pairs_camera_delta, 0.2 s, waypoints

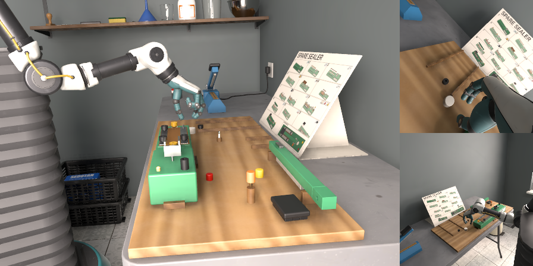R -38 -58 1064, 3 96 26, 94 -12 31, 29, tips 15 25 124, 24 69 125, 7 69 125, -10 40 66, -21 39 60. Base. Camera 315, -5 -96 -27

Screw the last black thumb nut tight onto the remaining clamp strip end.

position x=+16 y=+2 z=+34 rotation rx=-0.2 ry=-14.4 rz=-4.2 grip=-1 thumb thumb_x=+0 thumb_y=+0 thumb_z=+0 index index_x=+0 index_y=-1 index_z=+0 middle middle_x=+0 middle_y=+0 middle_z=+0 ring ring_x=+0 ring_y=+0 ring_z=+0 little little_x=+0 little_y=+0 little_z=+0 | base forward=+0 left=+0 turn_left=+0.0
